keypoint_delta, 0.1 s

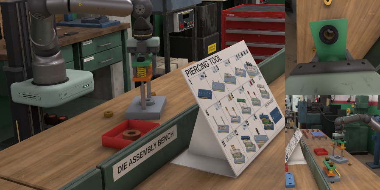R -14 406 1637, 0 100 1, 99 0 -17, 58. Base. Camera 552, -2 29 96, 100 5 0

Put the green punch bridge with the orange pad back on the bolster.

R500505501529500494473500504
